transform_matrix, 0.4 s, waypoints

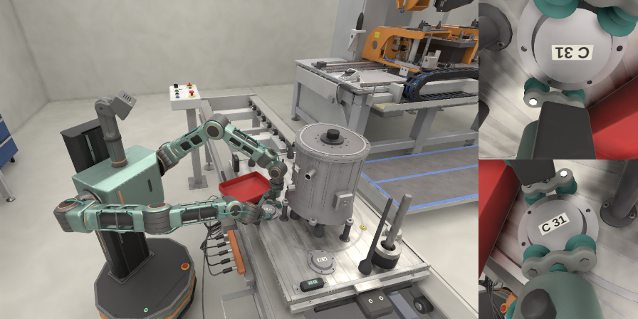R 629 257 12, 2 77 -63, 100 -3 0, 40. L 633 343 -4, 0 -11 -99, -100 3 -1, 40. Camera 994 -562 830, -45 73 -51, 86 52 -1
right matrix: 0.019 1.000 0.024 0.629 0.632 -0.030 0.774 0.257 0.774 0.001 -0.633 0.012; gripper: 0.040
left matrix: -0.029 -1.000 0.004 0.633 -0.993 0.028 -0.113 0.343 0.112 -0.007 -0.994 -0.004; gripper: 0.040

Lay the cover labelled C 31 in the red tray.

right matrix: 0.024 0.999 0.022 0.629 0.630 -0.033 0.776 0.263 0.776 -0.005 -0.630 0.049
left matrix: -0.031 -1.000 0.003 0.633 -0.993 0.030 -0.114 0.338 0.114 -0.007 -0.993 0.034
